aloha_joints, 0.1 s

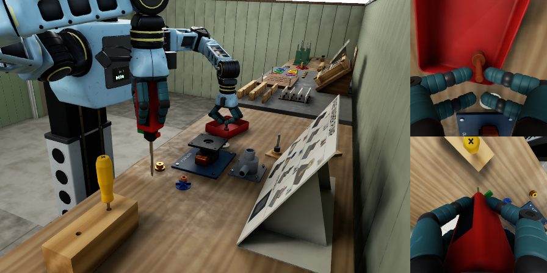R joints 130 70 -107 120 -67 100 95, 378 -269 1122, -1 3 -100, -71 71 2, 17, tips 19 -16 129, 19 17 130, -19 18 130, -19 -17 130. L joints 90 89 -107 134 -103 77 47, 331 313 899, 1 0 -100, 100 0 1, 12, tips 19 14 109, 19 -14 110, -19 -11 108, -19 11 108. Torso joints 714. Base. Camera 709 -751 1326, -37 84 -39, 91 41 5
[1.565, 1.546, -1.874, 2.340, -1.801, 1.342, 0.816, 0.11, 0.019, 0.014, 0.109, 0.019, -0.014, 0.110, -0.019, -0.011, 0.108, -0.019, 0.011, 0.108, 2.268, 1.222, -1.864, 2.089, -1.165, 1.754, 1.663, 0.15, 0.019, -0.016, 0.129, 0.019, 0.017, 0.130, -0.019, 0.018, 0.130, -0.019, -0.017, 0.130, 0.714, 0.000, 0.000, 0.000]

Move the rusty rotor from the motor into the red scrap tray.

[1.564, 1.547, -1.874, 2.340, -1.801, 1.342, 0.816, 0.17, 0.019, 0.017, 0.109, 0.019, -0.017, 0.110, -0.019, -0.016, 0.108, -0.019, 0.017, 0.109, 2.270, 1.221, -1.863, 2.088, -1.163, 1.756, 1.663, 0.02, 0.018, 0.013, 0.112, 0.021, -0.025, 0.099, -0.019, -0.025, 0.099, -0.019, 0.025, 0.098, 0.714, 0.000, 0.000, 0.000]
